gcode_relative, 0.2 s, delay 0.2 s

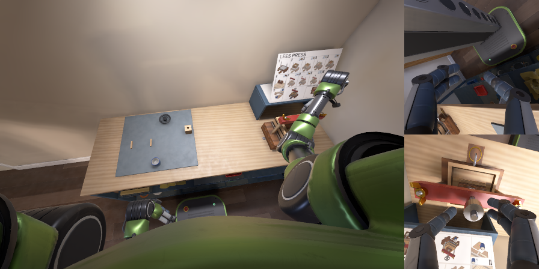R 519 -707 1104, -2 3 -100, -26 97 4, 56, tips 0 -36 145, 12 37 147, -12 36 147. L 110 153 918, -32 -47 -82, 60 57 -56, 44, tips 0 31 146, 12 -30 147, -12 -30 147. Base. Head -9 60. Camera 98 -12 1726, 49 -7 -87, -15 -99 0

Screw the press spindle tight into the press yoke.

T1 G91 G1 X-2.2 Y8.6 Z2.7 A-0.5 B-0.4 C0.0 S60.2
